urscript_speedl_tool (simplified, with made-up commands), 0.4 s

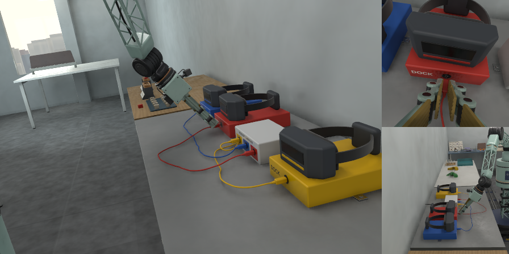R 29 377 1224, 59 79 14, 22 0 -97, 12. Camera 430, -4 30 95, 99 14 0

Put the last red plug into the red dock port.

speedl(in_tool([0.025, -0.003, 0.019, 0.00, 0.00, 0.00]), a=5)
rq_move(255)
